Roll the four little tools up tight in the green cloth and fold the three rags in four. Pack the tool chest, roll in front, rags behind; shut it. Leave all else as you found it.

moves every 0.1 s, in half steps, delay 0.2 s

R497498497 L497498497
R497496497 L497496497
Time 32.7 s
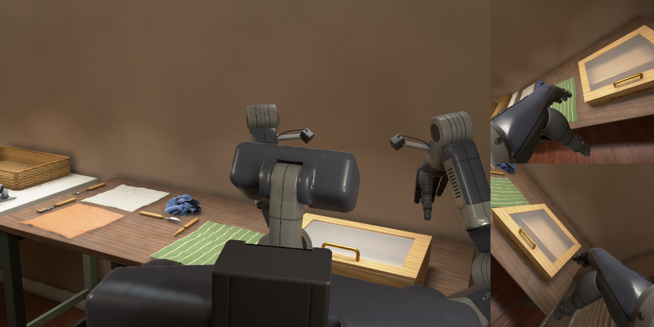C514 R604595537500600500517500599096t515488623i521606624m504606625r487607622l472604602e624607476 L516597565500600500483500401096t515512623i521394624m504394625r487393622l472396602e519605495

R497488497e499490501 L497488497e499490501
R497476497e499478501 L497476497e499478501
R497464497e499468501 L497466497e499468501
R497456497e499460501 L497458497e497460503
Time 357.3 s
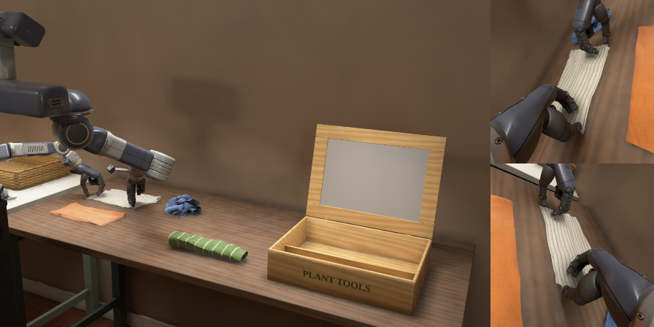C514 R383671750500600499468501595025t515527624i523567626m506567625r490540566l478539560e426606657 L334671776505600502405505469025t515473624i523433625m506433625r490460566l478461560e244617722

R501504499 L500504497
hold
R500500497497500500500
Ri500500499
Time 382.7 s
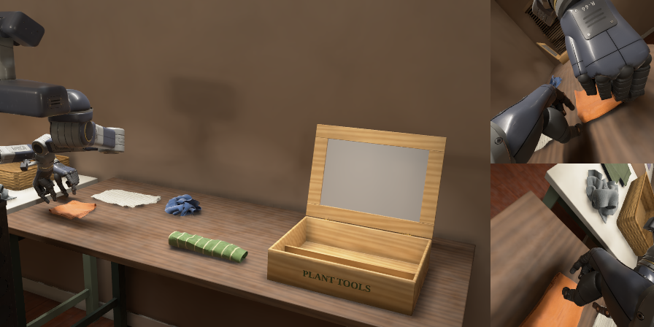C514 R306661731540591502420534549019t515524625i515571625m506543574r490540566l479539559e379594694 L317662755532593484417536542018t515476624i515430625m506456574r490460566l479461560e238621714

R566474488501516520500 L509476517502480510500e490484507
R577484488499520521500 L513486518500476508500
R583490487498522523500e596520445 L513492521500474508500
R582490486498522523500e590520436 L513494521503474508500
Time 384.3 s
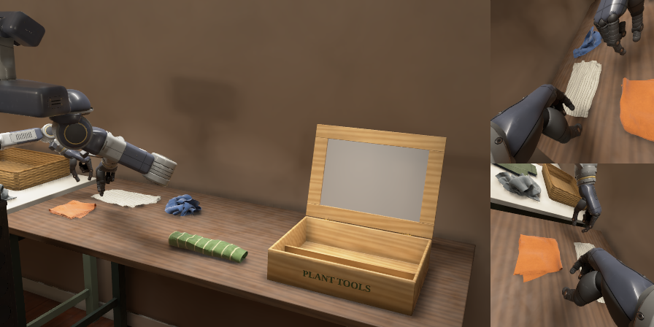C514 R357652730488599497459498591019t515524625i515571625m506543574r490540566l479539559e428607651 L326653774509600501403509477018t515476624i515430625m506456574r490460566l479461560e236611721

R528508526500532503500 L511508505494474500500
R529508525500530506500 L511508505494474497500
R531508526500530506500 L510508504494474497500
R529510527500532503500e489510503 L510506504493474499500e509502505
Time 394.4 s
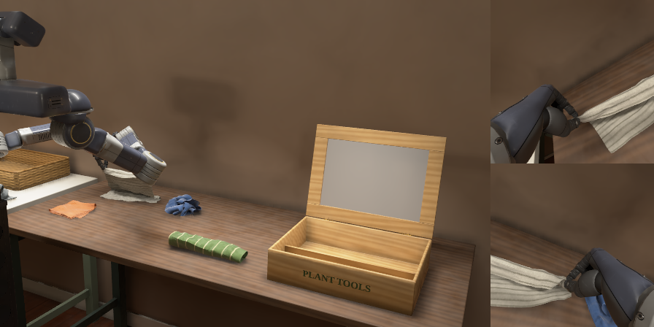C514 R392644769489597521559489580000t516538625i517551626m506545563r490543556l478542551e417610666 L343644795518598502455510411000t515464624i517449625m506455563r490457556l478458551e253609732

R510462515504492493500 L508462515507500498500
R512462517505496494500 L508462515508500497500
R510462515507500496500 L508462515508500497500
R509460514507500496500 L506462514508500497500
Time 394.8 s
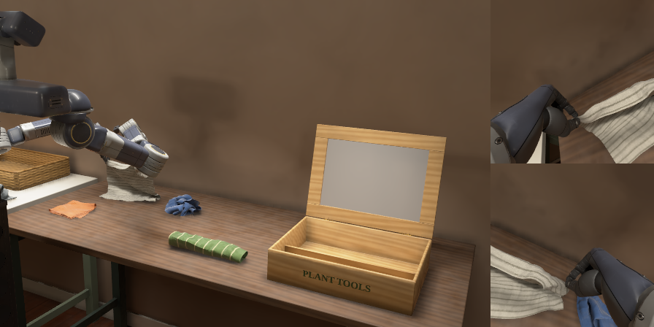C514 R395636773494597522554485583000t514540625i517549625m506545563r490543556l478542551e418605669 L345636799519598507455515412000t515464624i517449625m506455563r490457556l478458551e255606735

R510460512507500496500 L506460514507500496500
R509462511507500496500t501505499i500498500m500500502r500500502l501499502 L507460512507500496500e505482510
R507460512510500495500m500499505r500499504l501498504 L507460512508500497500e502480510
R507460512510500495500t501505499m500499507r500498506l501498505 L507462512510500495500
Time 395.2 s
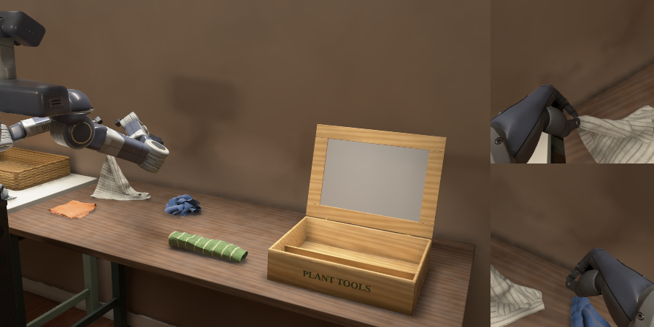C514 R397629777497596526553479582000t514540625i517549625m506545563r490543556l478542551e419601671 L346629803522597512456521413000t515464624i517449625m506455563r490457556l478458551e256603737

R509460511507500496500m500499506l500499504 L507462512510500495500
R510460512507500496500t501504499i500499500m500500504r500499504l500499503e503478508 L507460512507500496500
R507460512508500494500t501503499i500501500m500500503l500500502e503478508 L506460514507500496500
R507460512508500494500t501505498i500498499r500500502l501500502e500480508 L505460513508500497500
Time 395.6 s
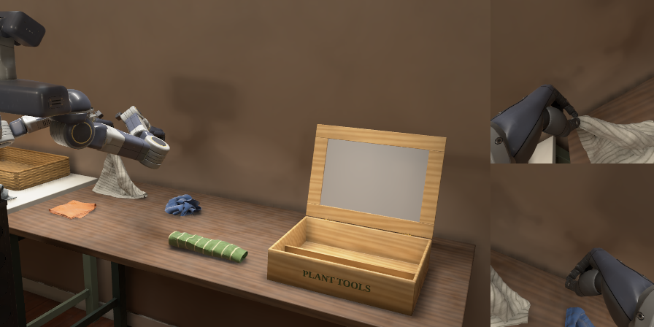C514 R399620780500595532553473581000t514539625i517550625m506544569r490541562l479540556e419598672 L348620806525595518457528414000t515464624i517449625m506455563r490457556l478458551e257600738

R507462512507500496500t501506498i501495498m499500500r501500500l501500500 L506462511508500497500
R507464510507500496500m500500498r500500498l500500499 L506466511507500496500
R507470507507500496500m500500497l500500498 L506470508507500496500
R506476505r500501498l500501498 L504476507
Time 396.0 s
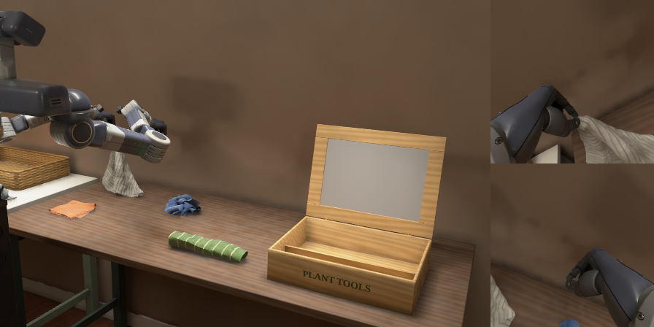C514 R401612784504593537551466579000t514541624i517552625m506544572r490541564l479539558e420594674 L350612810527593523457533416000t515464624i517449625m506455563r490457556l478458551e258597740

R504482504504500498500m500500498r500501498 L503482503504500498500
Rt501505498i501496499 L500490500
Rt501504498
hold
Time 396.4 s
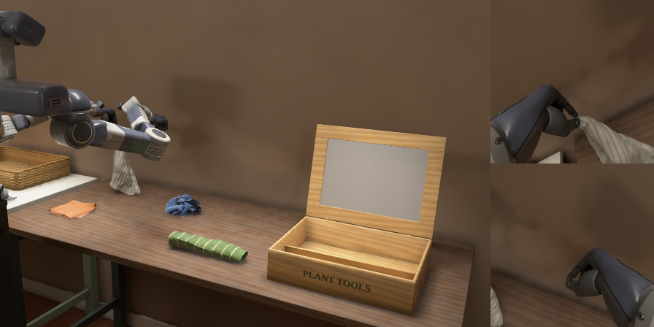C514 R403606786506591541550462578000t514541624i517551625m506544569r490541561l478540555e419592675 L351607812530592527458538417000t515464624i517449625m506455563r490457556l478458551e259595741

hold
R500498497
hold
hold
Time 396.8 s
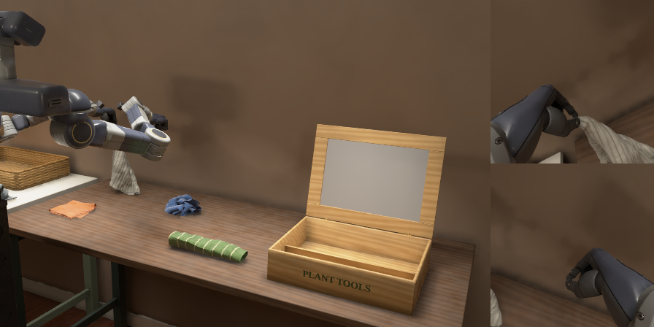C514 R403606786506591541550462577000t514540624i517551626m506544568r490541561l478540555e420592675 L351606812530592527458538417000t515464624i517449625m506455563r490457556l478458551e259595741

hold
R500494497 L500494497
R500482497e500480503 L500482497e503478503
R500466497e500464500 L500466497e503460503
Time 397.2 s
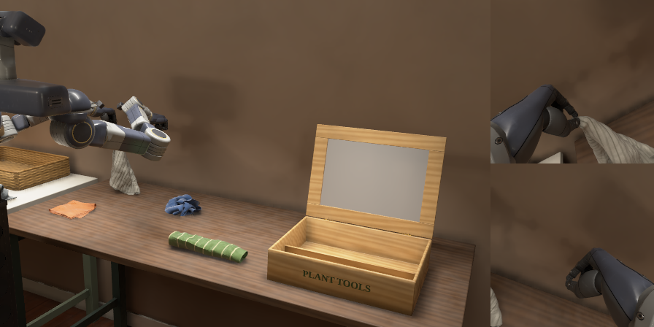C514 R403606786506591541550462577000t514540624i517551626m506544568r490541561l478540555e419592675 L351607812530592527458538417000t515464624i517449625m506455563r490457556l478458551e259595741

R501452496e499454501 L500452497e503450503
R500446494i501497499e499452504 L501444496e507450504
R498448496t501504499e499454504 L500446497e507454504
R500456497e497458503 L500456497e506458503
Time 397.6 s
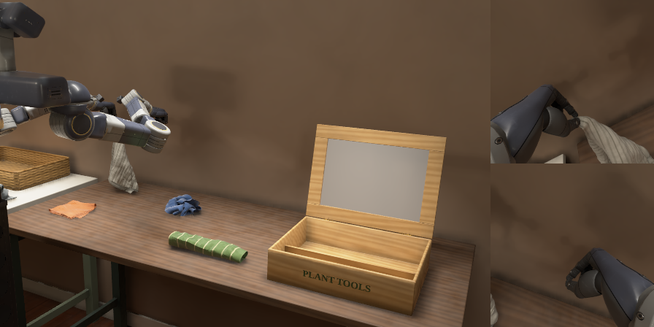C514 R403600786506591541550462577000t514540624i517551626m506544568r490541561l478540555e420585675 L351600812530592527458538417000t515464624i517449625m506455563r490457556l478458551e258588741

R501460499e497460503 L500460497e504458501
R500460497e497460503 L500460497e504460501
R500460497e497460503 L500460497e504460501
R500460497e499460501 L498462496e504460501
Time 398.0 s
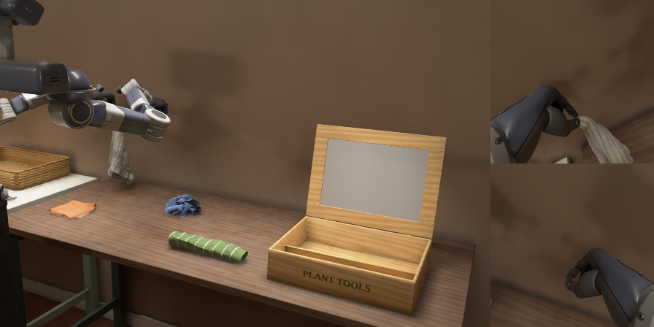C514 R403589786506591541551462577000t515540624i518551626m506544568r490541561l478540555e420576675 L351589812530592527458538417000t515464624i517449625m506455563r490457556l478458551e258579741

R500468497e497464500 L498470496e504464498
Re497480500 L500484497
hold
hold
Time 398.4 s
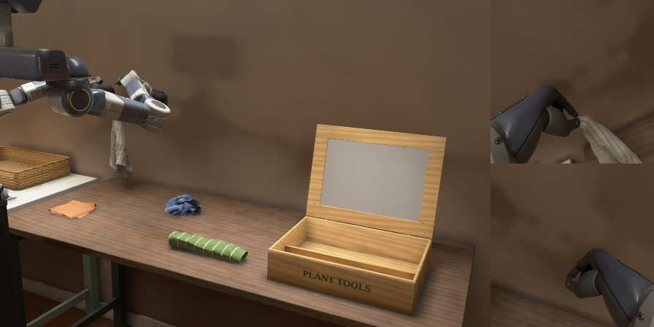C514 R403581786506591541550462577000t515540624i518551626m506544568r490541561l478540555e420567675 L351582812530592527458538417000t515464624i517449625m506455563r490457556l478458551e258570741

R500496497
hold
hold
hold
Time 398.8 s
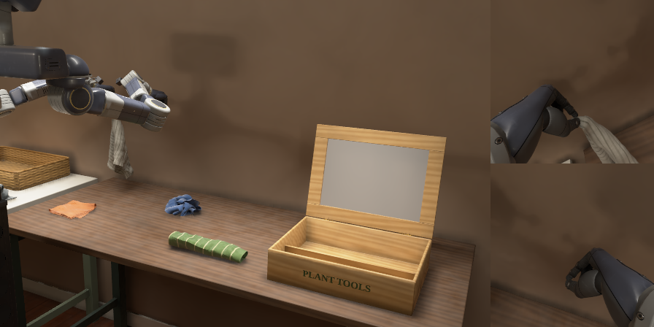C514 R403582786506591541550462578000t515540624i518551626m506544568r490541561l478540555e420567675 L351582813530592527458538417000t515464624i517449625m506455563r490457556l478458551e258570741

R500504492500500503500t500501499i500499500 L500496492499496499500
R497512486500500506500t500491500i499510501m500500502r500500502l500499501 L501496490498492496500
R495520479502500507500t500478500i498520501m500500505l500500502 L502498486498488496500
R494524475503500508500t500475500i498522500m500500506l500500502 L502498483497484494500
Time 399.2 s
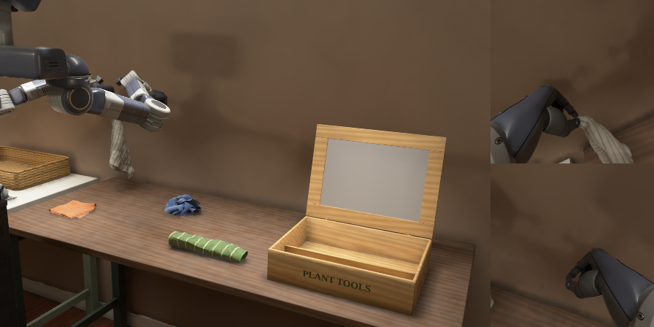C514 R402582785505591541551463578000t515540624i518552626m506544568r490541561l478540555e420567674 L351581812530592527460537416000t515464624i517449625m506455563r490457556l478458551e258570741

R492530471503500511500t500482500i498519498m500500504r500500502l500500502 L501496479496482493500
R491532469503500511500t500492500i499512499r500500502 L501496479497480492500
R491534469502502510500t500498500i499506499r500500502 L501496479497480492500
R491534469500502511500l501500501e505528474 L502498480496480493500
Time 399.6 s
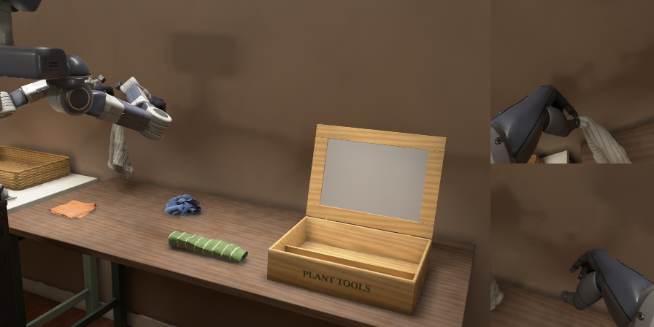C514 R401587781499591542553464577027t515517624i516574626m506543574r490541563l478540557e421573670 L351581809531591528471537412000t515464624i517449625m506455563r490457556l478458551e259572740

R491532469502500513500i500500499r500499501e505528472 L502498480496480493500
R491532469503500511500t500501500i500499500r500499501e503532470 L502496480497480492500
R489534471503500511500l500499501 L501496479497482492500
R488534472502500513500i500499500 L501498479496480493500
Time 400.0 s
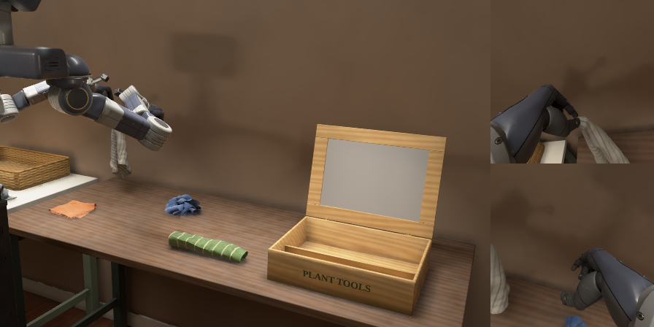C514 R398595775492589544557468576032t515515624i515579625m506543574r490541565l479540559e422580664 L351581805532590530487535407000t515464624i517449625m506455563r490457556l478458551e262575740

R486534474502500513500 L501498479496480493500
R488534475503500511500 L502498480497480492500e517500502
R485536478505500510500 L499496480497480492500
R482538478507498510500 L501496479496482493500
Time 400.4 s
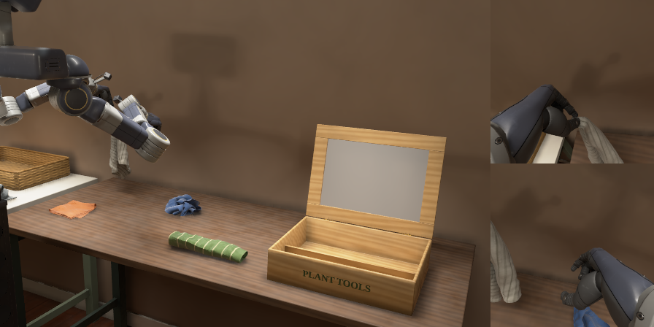C514 R396603769484587546560472575031t515515624i515578625m506543574r490540566l479539560e421588657 L352581801533589532503533406000t515464624i517449625m506455563r490457556l478458551e266577740

R481536479509498511500 L501498479496482493500
R481536479509498511500e485532467 L502498480497480492500
R478536482507498512500 L502496480497480492500
R480536484507498512500 L501496479497480492500
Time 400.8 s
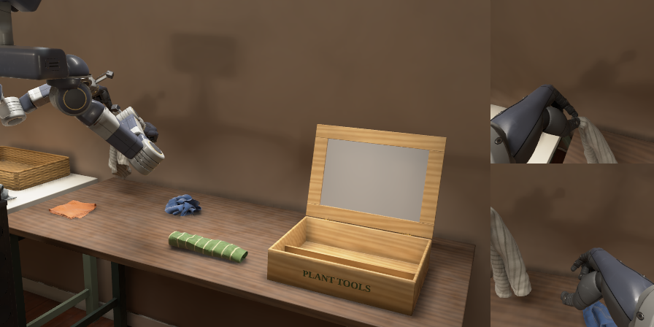C514 R391611765476583551561472574031t515515624i515578625m506543574r490540566l478539560e418597649 L352580797534588535520529407000t515464624i517449625m506455563r490457556l478458551e269577740

R480538484509498511500 L501498479494480492500
R477538484509498511500 L501498482494480492500
R477536484509498511500 L501498482497480492500
R480536484509498511500 L501498479497482492500
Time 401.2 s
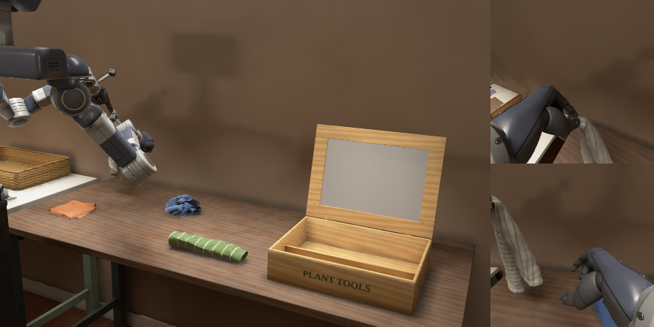C514 R387620762468577555563473573031t515515624i515578625m506543574r490540566l478539560e413604642 L352580793534587537536524410000t515464624i517449625m506455563r490457556l478458551e274578740

R480534484509498511500 L499496480496484493500
R483528486507500510500e475518477 L501496484497484494500
R487522491504500507500 L501498487498488496500
R491514492 L501498490499492499500
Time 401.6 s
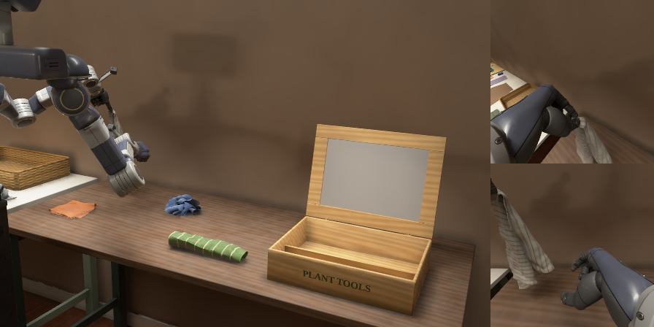C514 R382627759461570560564474572031t515515624i515578625m506543574r490540566l478539560e405611634 L352580790534586539549519415000t515464624i517449625m506455563r490457556l478458551e279579739

R494506495501500501500 L500498494499496499500
hold
hold
hold
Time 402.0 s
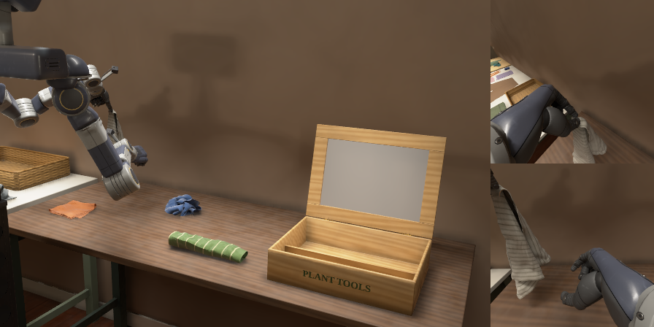C514 R380630758459568561564474572031t515515624i515578625m506543574r490540566l478539560e402613631 L353579788533586540554517418000t515464624i517449625m506455563r490457556l478458551e282578739

hold
hold
L496498499e494494503
hold
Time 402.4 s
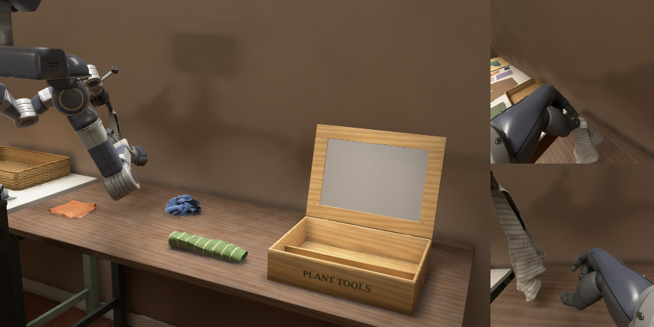C514 R380630758459568561565474572031t515515624i515578625m506543574r490540566l478539560e402613631 L353579788533586540554517418000t515464624i517449625m506455563r490457556l478458551e282578739

hold
L500500497
hold
hold
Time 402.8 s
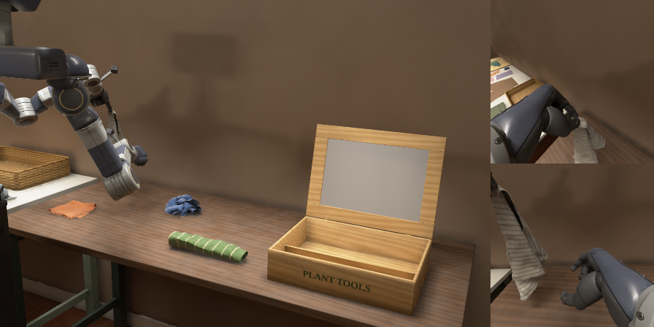C514 R380630758460568561565474572031t515515624i515578625m506543574r490540566l478539560e402613631 L352579788533586540554517418000t515464624i517449625m506455563r490457556l478458551e281578740

hold
hold
hold
R500500506499496501500t500497500i500503500
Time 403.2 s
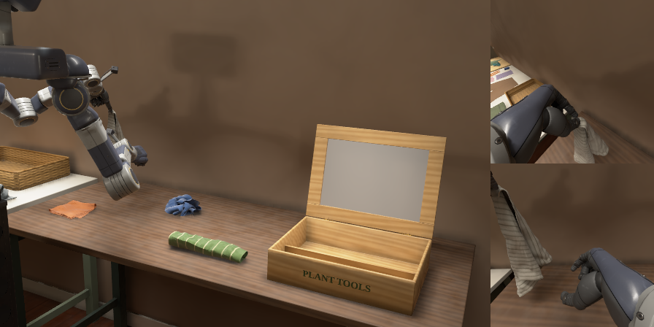C514 R380630758460568561565474572031t515515624i515578625m506543574r490540566l478539560e402613631 L352580788533586540554517418000t515464624i517449625m506455563r490457556l478458551e281578740

R502500516499492501500t500495500i500506500
R504500525497488503500i500505500
R504498531497486503500
R504498537496484504500
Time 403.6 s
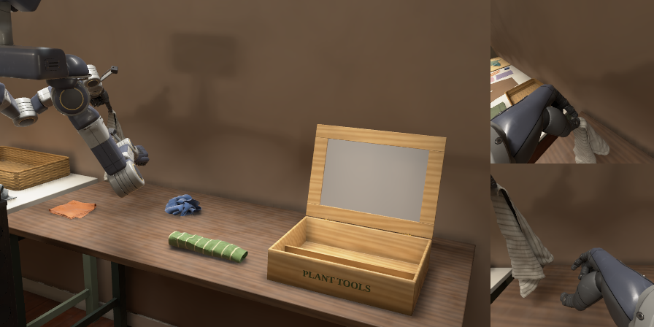C514 R380630760456568559562475575036t515512624i515582625m506543574r490540566l478539560e405611634 L352580788533586540554517418000t515464624i517449625m506455563r490457556l478458551e281578740

R503498538496484504500
R504498539496484504500
R503498538496482504500
R503498538496482504500
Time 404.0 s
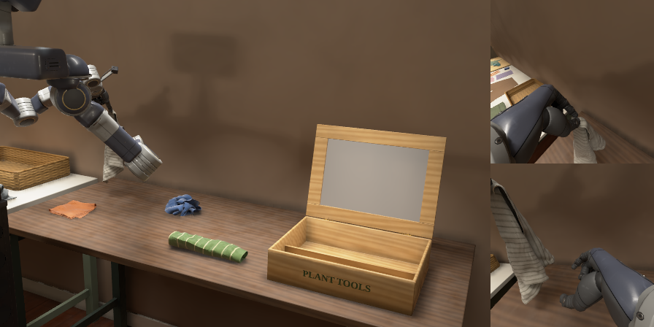C514 R381630768449568552554479581038t515511624i515583625m506543574r490540566l478539560e417600644 L353580789533586540554517418000t515464624i517449625m506455563r490457556l478458551e281578740

R503500538496484504500
R503500538496486504500e499344612
R505496538496486504500e465358610
R503492538497488503500e442402591
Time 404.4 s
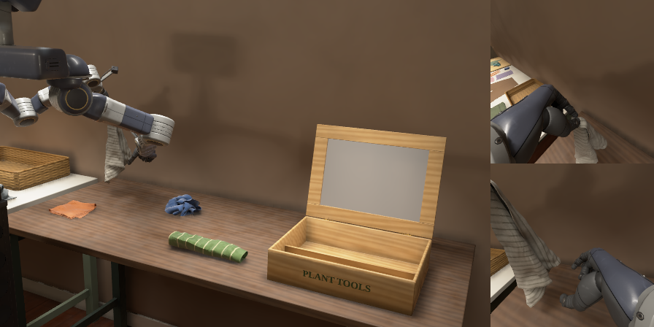C514 R381631777439568541542484589038t515511624i515583625m506543574r490540566l478539560e426577661 L353580788533586540554517418000t515464624i517449625m506455563r490457556l478458551e281578740

R494496536497490503500e436450569
R491498536497492503500e438484552
R488502536494492503500e438508543
R487504532494492503500e442520533
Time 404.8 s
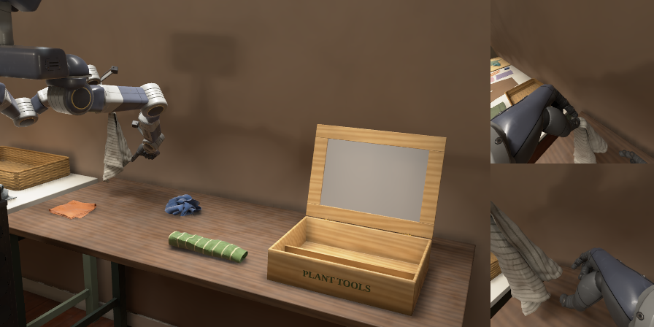C514 R381630786434567534535487593038t515511624i515583625m506543574r490540566l478539560e417555681 L352580789533586540554517418000t515464624i517449625m506455563r490457556l478458551e281578740

R488504527497494503500e448532526
R491502522499496501500e458532516
R493500513499498501500e468528511
R496500504
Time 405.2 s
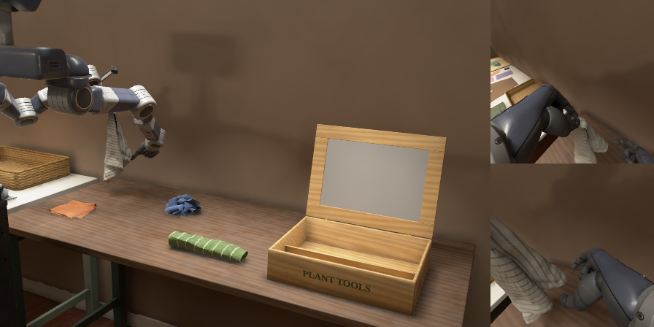C514 R379631793431566528530490595038t515511624i515583625m506543574r490540566l478539560e405558688 L352580789533586540554517418000t515464624i517449625m506455563r490457556l478458551e281578740

R499498499500500500500
hold
hold
hold
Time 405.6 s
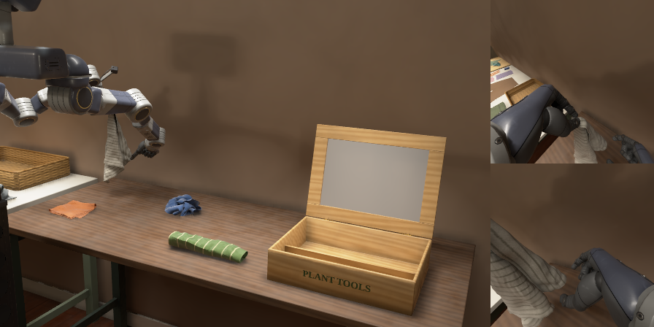C514 R378631795430566527529491595038t515511624i515583625m506543574r490540566l478539560e401561690 L352580789533586540554517418000t515464624i517449625m506455563r490457556l478458551e281578740

hold
hold
R498496493
hold
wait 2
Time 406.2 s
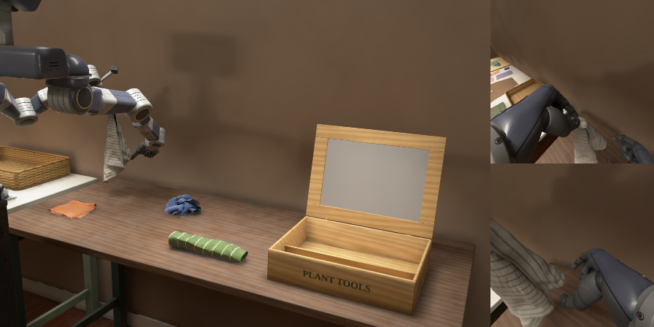C514 R378631795430566527529491595038t515511624i515583625m506543574r490540566l478539560e402561689 L352580789533586540554517418000t515464624i517449625m506455563r490457556l478458551e281578740

hold
hold
hold
hold
